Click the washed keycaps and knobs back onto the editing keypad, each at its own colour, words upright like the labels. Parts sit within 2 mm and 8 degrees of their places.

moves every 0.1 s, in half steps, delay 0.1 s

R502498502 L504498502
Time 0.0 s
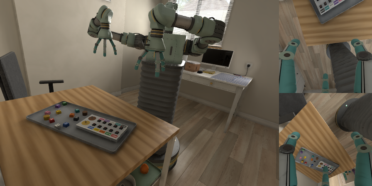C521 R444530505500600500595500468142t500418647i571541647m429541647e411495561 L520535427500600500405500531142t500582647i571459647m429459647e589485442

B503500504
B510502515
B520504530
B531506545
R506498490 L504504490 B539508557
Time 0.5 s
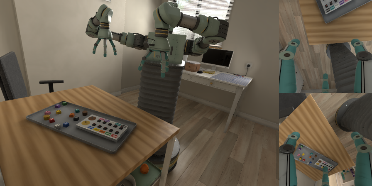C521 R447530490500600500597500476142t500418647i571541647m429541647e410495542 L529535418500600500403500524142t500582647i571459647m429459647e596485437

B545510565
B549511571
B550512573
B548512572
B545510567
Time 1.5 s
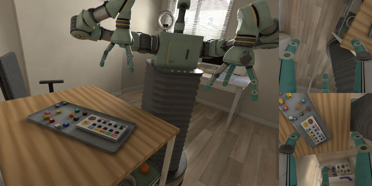C521 R485530410500600501599500516142t500418647i571541647m429541647e428495445 L589536376500600501401500483142t500582647i571459647m429459647e642484423

hold
hold
hold
hold
hold
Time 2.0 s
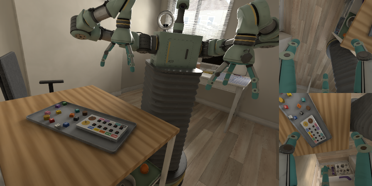C521 R484530411500600500599500516142t500418647i571541647m429541647e429495445 L588535377500600500401500483142t500582647i571459647m429459647e642485423

hold
hold
hold
R490508500498506500500 L502498504
R480522493498512500500t500504500i497498500m503498500
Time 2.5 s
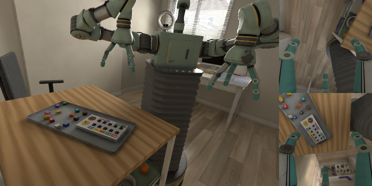C521 R484530411500600500599500516142t500418647i571541647m429541647e428495445 L588535377500600500401500483142t500582647i571459647m429459647e642485423

R462542487496520498500t500512500i490494500m510494500
R448554483494528496500i490494500m510494500
R437562482492532496500t500509499i491495499m509495499
R435566482492534496500t500506500i491495500m509495500
R435566482492534496500t500505500i490494500m510495500
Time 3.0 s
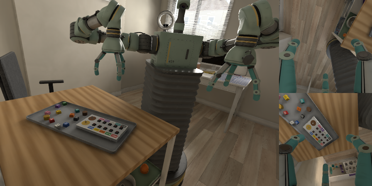C521 R473543406502600496600498495117t500433647i557533647m443533647e423503456 L588535377500600500401500483142t500582647i571459647m429459647e642485423

R435566480492534496500t500506500i490494500m510494500
R435566480492534498500t500507500i490494500m510494500
R435566480492534498500t500508500i490494500m510494500
R435566480492534500500t500508500i490494500m510494500
R435566482492534500500t500508500i490494500m510494500
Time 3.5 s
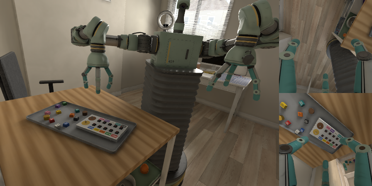C521 R458558401503599490595494469086t500444647i542524647m458524647e419507467 L588535377500600500401500483142t500582647i571459647m429459647e642485423

R435566482490534500500t500508500i489494500m510494500
R435566482490534500500t500509500i489494500m511494500
R435566480490534500500t500511500i489494500m511494500
R435566480492534500500t500512500i489494500m511494500
R435566482492536500500t500512500i491495500m510494500
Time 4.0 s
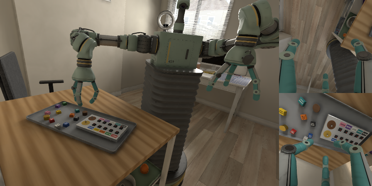C521 R443574396499599483584492446051t500459647i526515647m474515647e418509472 L588535377500600500401500483142t500582647i571459647m429459647e642485423

R435566482490536502500t500512500i495497500m505497500
R437566482490534502500t500512500i497498500m504498500
R440562484492532502500t500504498i493496497m507496497
R452552487494526502500t500518492i475486486m525486486
R464538491494520502500t500504500i498499500m501499500
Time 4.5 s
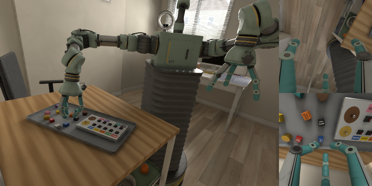C521 R428589392493597479567489427019t500476644i512507643m488507643e418510470 L588535377500600500401500483142t500582647i571459647m429459647e642485423

R482522494496512502500t500513496i488493493m512493493
R492510498t500496504i512507506m488507506
R500502500
hold
hold
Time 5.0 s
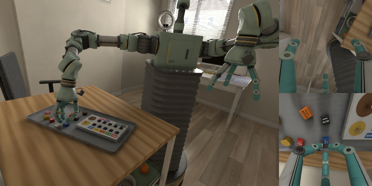C521 R426593390491597477563488423025t500478646i517510646m483510646e418510469 L588535377500600500401500483142t500582647i571459647m429459647e642485423

hold
hold
hold
R504492504
hold
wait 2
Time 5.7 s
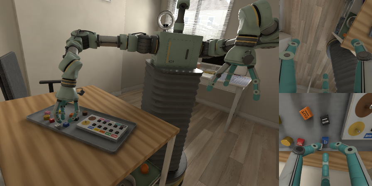C521 R426592391491597477563488424028t500478647i519511647m481511647e418510469 L588535377500600500401500483142t500582647i571459647m429459647e642485423

R502508502500486500500
R502522502500474500500
R502526502500476500500
R500520502
R502510502
hold
